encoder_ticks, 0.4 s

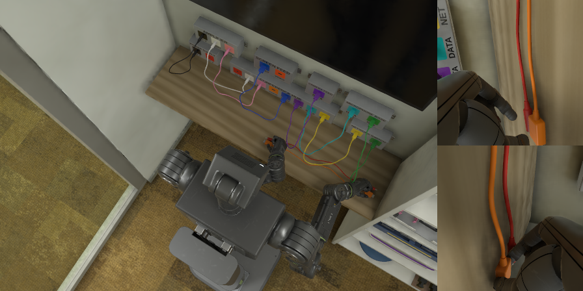R joints -6 13 -5 94 -40 -54 6, 457 -379 870, 3 -76 -65, 100 3 1, 6, tips 12 27 104, 13 54 106, 6 37 54, -8 34 49, -18 34 44. L joints 2 -3 -44 90 -57 -75 14, 442 59 894, 25 72 -65, -95 33 0, 11, tips 13 -23 104, 13 -55 106, 6 -37 62, -9 -34 55, -18 -33 50. Torso joints 879. Base. Camera -109 -155 2504, 25 24 -94, 53 -85 -7
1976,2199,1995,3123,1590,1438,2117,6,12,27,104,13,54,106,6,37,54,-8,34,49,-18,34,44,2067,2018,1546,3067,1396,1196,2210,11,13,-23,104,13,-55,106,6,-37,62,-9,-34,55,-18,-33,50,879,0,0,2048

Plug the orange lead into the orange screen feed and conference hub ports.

1975,2200,1996,3120,1593,1437,2116,0,14,46,97,16,32,97,6,37,53,-8,35,47,-17,34,44,2128,1986,1505,2933,1396,1134,2332,4,13,-25,104,13,-52,105,6,-37,62,-9,-34,55,-18,-33,50,879,0,0,2048
